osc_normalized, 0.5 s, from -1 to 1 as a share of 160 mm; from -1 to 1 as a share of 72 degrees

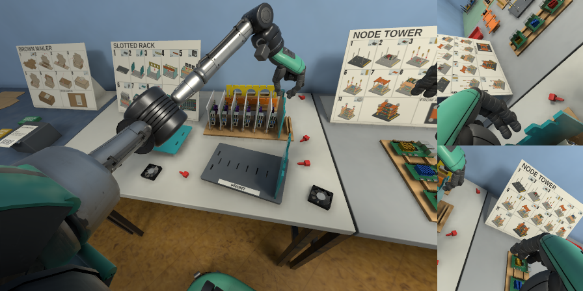R 480 -130 1071, 0 0 -100, 100 0 0, 96, tips 15 -12 123, 21 106 124, 4 106 125, -13 107 122, -28 104 102. L 677 101 950, 14 5 -99, -29 96 1, 14, tips 15 -32 124, 24 -62 125, 6 -61 125, -10 -40 66, -22 -39 60. Base. Head 28 37. Camera 159 41 1237, 58 37 -72, 46 -88 -9

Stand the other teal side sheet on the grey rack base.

[0.000, 0.000, 0.000, 0.000, 0.000, 0.000, -1.00, 0.000, 0.000, 0.000, 0.000, 0.000, 0.000, 0.000, 0.000, 0.000, 0.000, 0.000, 0.000, 0.000, 0.000, 0.000, -0.001, -0.003, -0.149, 0.000, 0.000, 0.000, 0.87, 0.001, -0.025, 0.000, -0.006, 0.032, 0.000, 0.000, 0.032, 0.000, 0.000, 0.000, 0.000, 0.000, 0.000, 0.000, 0.000, 0.000, 0.000, 0.000, 0.000]
